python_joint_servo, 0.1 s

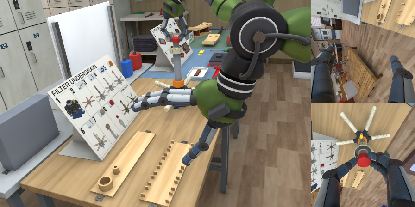R joints 45 11 105 35 -96 129, 448 -500 320, -3 4 -100, -96 -29 2, 23, tips 0 -20 145, 12 18 145, -12 21 146. L joints 1 -40 141 0 -84 -1, 355 224 316, 83 1 -56, -56 0 -83, 126, tips 0 75 145, 12 -74 147, -12 -74 147. Torso joints 824. Base. Camera 257 630 590, 24 -86 -45, -97 -22 -10
right.servo_j([0.786, 0.199, 1.833, 0.611, -1.680, 2.253])
right.gripper.move(0.023)
right.move_thumb(0.000, -0.020, 0.145)
right.move_index(0.012, 0.018, 0.145)
right.move_middle(-0.012, 0.021, 0.146)
left.servo_j([0.017, -0.705, 2.453, 0.001, -1.469, -0.012])
left.gripper.move(0.126)
left.move_thumb(0.000, 0.075, 0.145)
left.move_index(0.012, -0.074, 0.147)
left.move_middle(-0.012, -0.074, 0.147)
torso.move(0.824)
base.move(0.000, 0.000, 0.000)

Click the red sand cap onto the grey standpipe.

right.servo_j([0.788, 0.204, 1.838, 0.614, -1.691, 2.261])
right.gripper.move(0.008)
right.move_thumb(0.000, 0.001, 0.136)
right.move_index(0.012, 0.003, 0.140)
right.move_middle(-0.012, 0.001, 0.138)
left.servo_j([0.015, -0.704, 2.454, 0.000, -1.470, -0.010])
